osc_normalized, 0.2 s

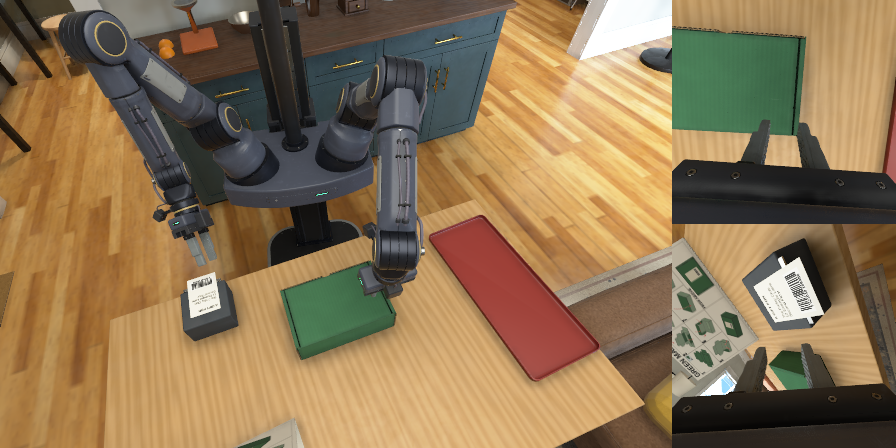R 382 -258 156, 70 20 -69, -71 27 -65, 40. L 550 157 164, -19 -3 -98, -16 99 0, 32. Base. Camera 924 43 901, -62 4 -78, 15 99 -6

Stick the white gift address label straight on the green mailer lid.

[-0.172, -0.168, -0.093, -0.106, -0.250, 0.295, 0.27, 0.009, 0.008, -0.001, -0.010, 0.010, 0.023, 0.42, 0.000, 0.000, 0.000]
